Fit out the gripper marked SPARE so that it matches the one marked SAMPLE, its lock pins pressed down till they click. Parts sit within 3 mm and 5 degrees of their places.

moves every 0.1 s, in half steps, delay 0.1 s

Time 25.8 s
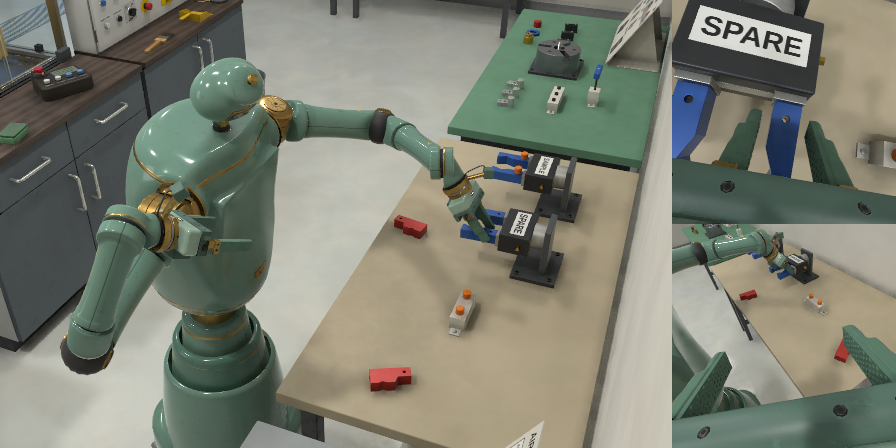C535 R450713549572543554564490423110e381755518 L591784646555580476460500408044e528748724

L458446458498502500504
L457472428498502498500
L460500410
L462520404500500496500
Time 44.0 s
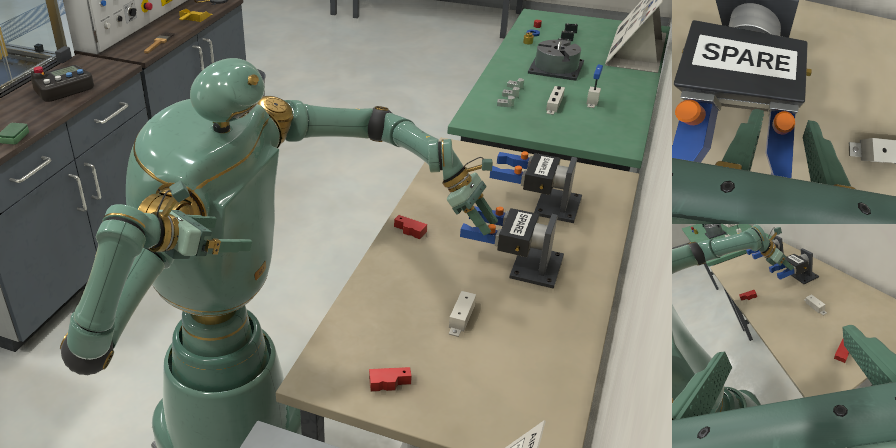C535 R450713549572543554564490423110e381755518 L592779646557576468452500412041e527749728

L445436525500500500510
L433436529
L431442527500500500505
L441454525
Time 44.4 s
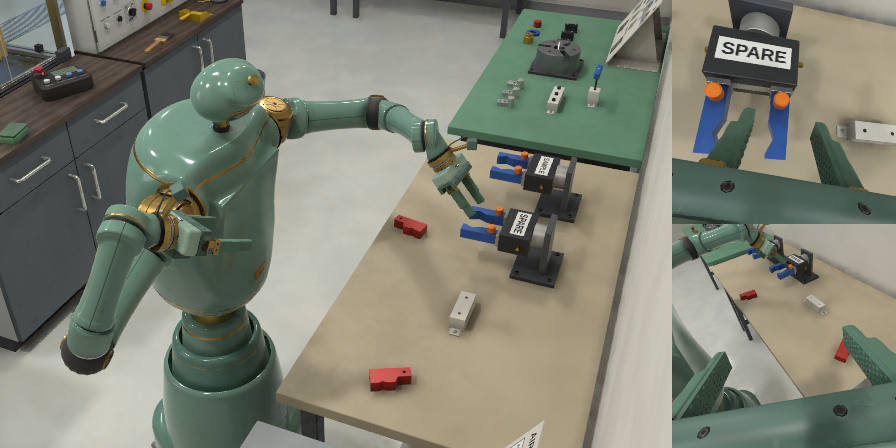C535 R450713549572543554564490423110e381755518 L580766651558575468452500412060e524742736

L457468518502500502500
L476482509
hold
hold
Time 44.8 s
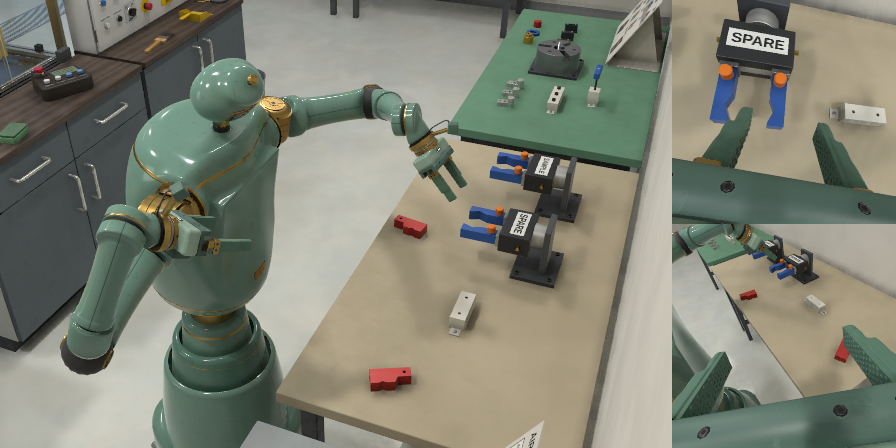C535 R450713549572543554564490423110e381755518 L573760654558575469452500412060e523739739

hold
hold
hold
hold
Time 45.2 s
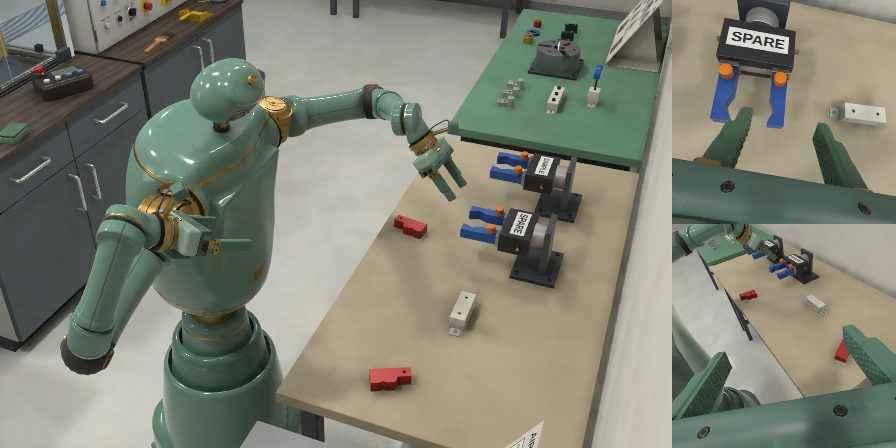C535 R450713549572543554564490423110e381755518 L573761654557576469452500412060e523739739

hold
hold
hold
hold
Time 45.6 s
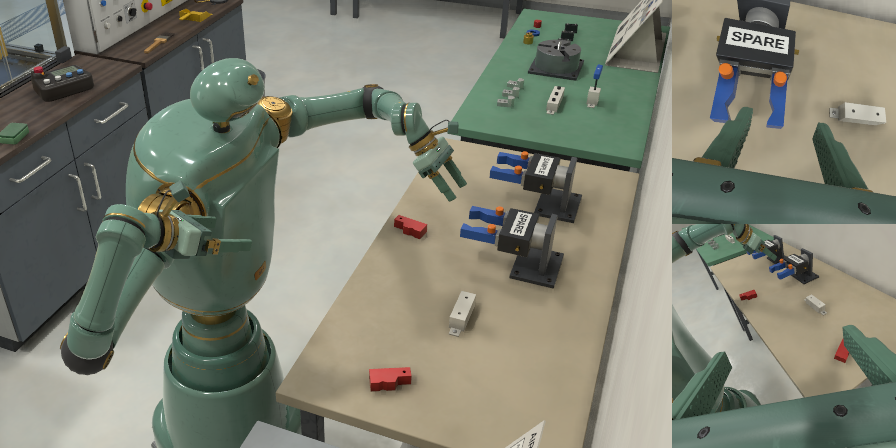C535 R450713549572543554564490423110e381755518 L573761654557576469452500412060e523739739

done
